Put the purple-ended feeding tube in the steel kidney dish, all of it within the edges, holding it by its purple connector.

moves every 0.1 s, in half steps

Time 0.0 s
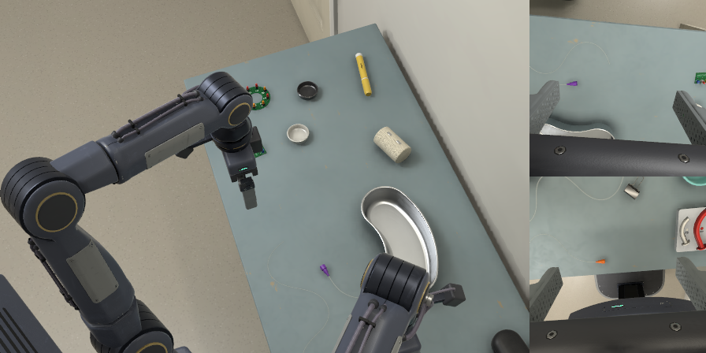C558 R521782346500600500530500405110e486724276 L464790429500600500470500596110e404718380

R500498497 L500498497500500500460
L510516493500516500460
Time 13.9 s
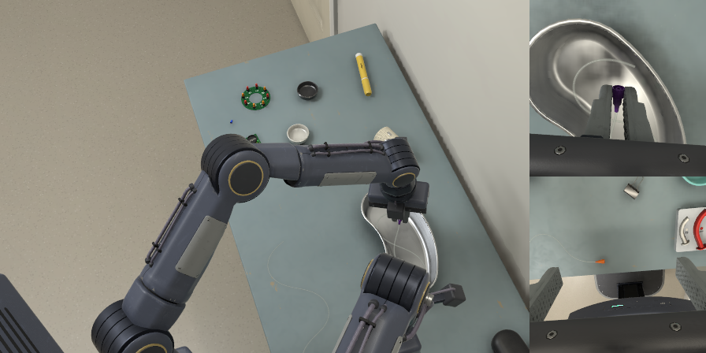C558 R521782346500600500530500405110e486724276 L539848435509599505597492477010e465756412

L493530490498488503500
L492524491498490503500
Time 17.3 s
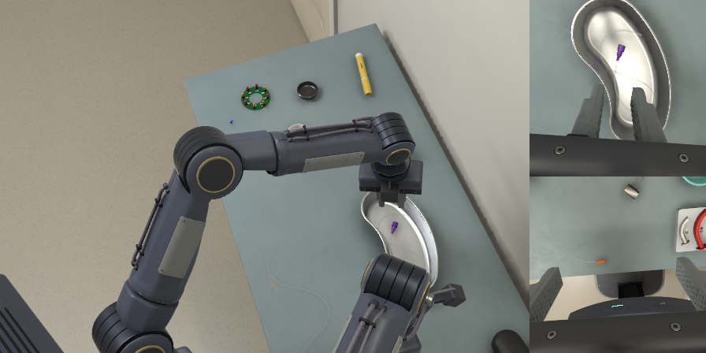C558 R522782346500600500530500405110e486724276 L533821430506600504599494485025e456742407

hold
hold
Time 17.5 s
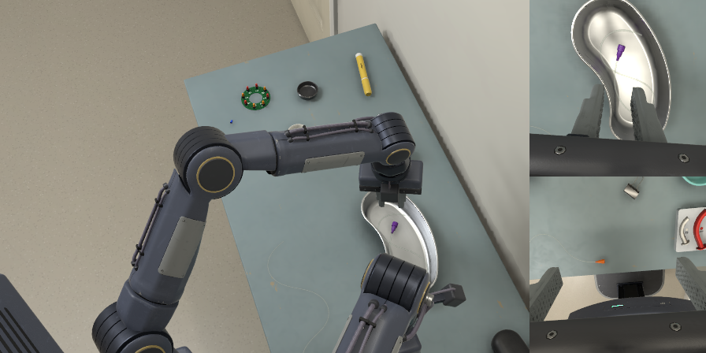C558 R522782346500600500530500405110e486724276 L533821430506600504599494485025e456742407

hold
hold
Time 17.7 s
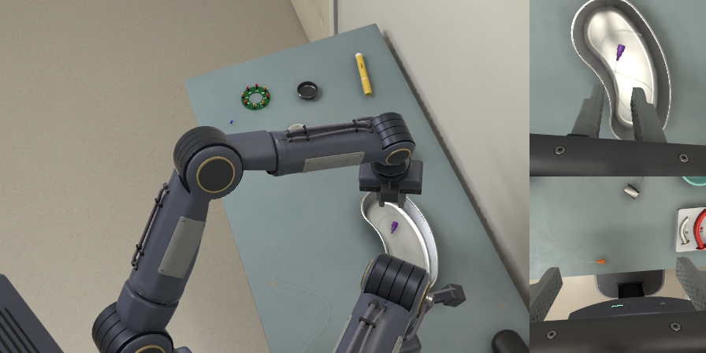C558 R522782346500600500530500405110e486724276 L533821430506600504599494485025e456742407

hold
hold
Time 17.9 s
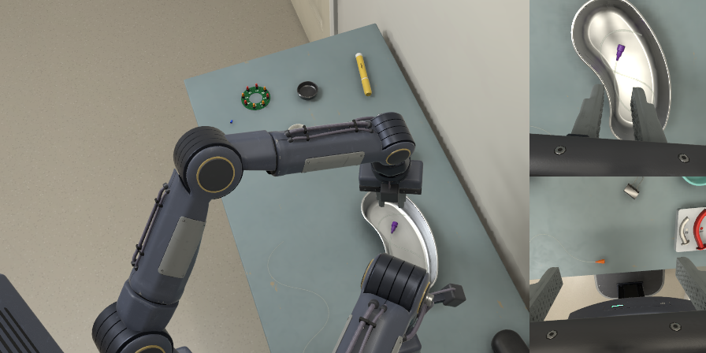C558 R522782346500600500530500405110e486724276 L533821430506600504599494485025e456742407

hold
hold
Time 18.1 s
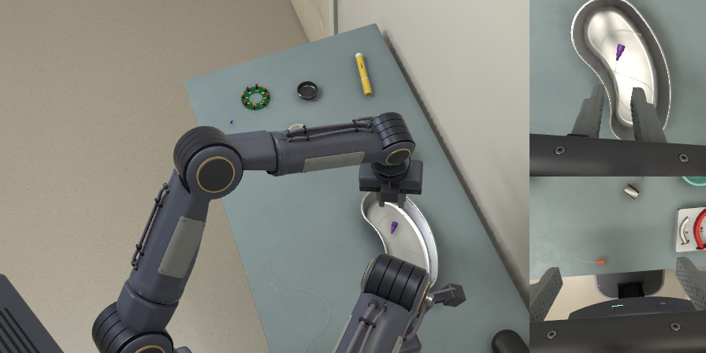C558 R522782346500600500530500405110e486724276 L533821430506600504599494485025e456742407

hold
hold
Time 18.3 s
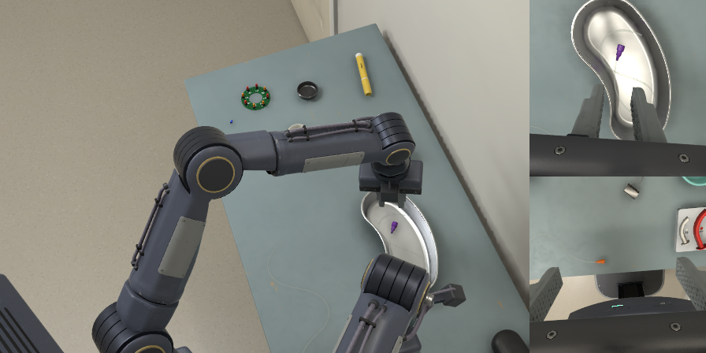C558 R522782346500600500530500405110e486724276 L533821430506600504599494485025e456742407

hold
hold
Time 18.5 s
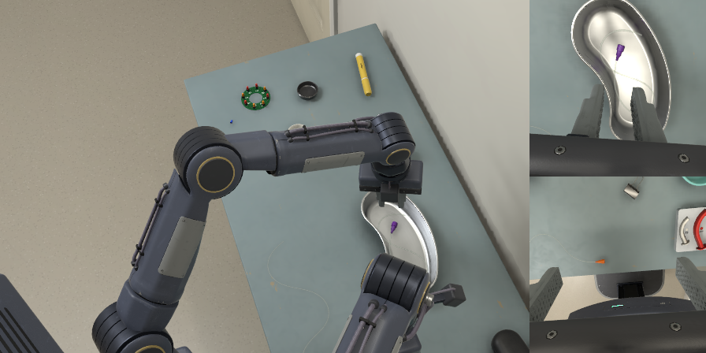C558 R522782346500600500530500405110e486724276 L533821430506600504599494485025e456742407

hold
hold
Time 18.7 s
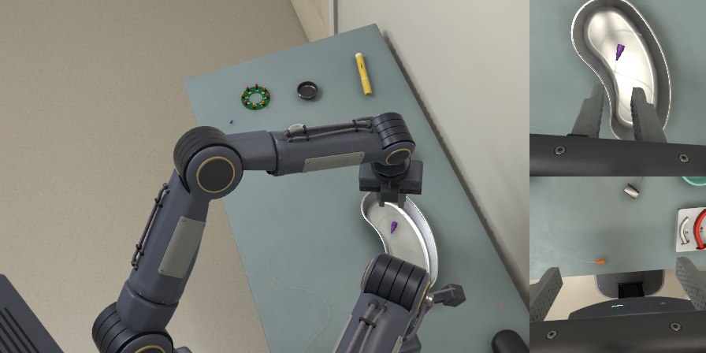C558 R522782346500600500530500405110e486724276 L533821430506600504599494485025e456742407

hold
hold
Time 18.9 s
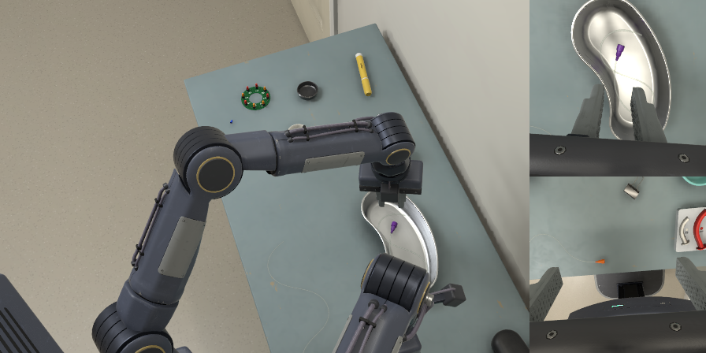C558 R522782346500600500530500405110e486724276 L533821430506600504599494485025e456742407

hold
hold
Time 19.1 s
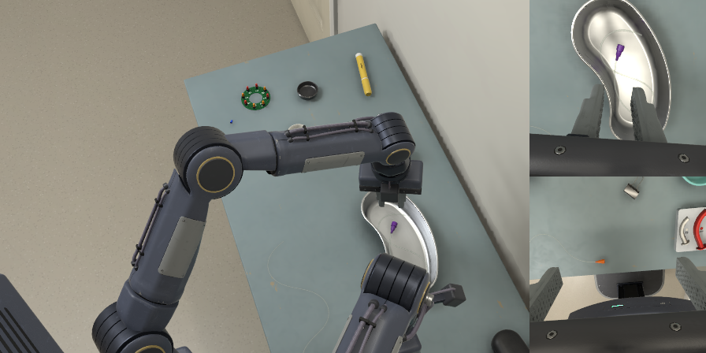C558 R522782346500600500530500405110e486724276 L533821430506600504599494485025e456742407

hold
hold
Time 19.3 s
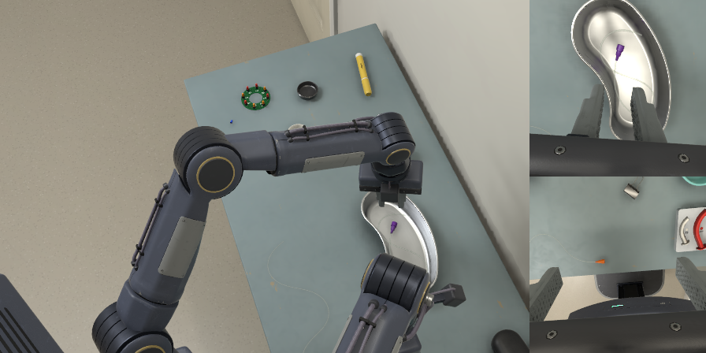C558 R522782346500600500530500405110e486724276 L533821430506600504599494485025e456742407

hold
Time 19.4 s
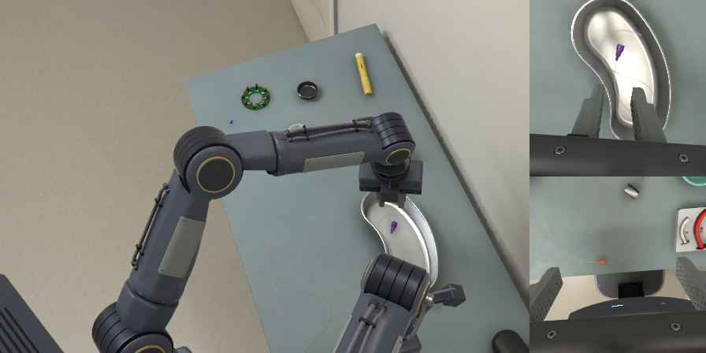C558 R522782346500600500530500405110e486724276 L533821430506600504599494485025e456742407

hold
hold
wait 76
done
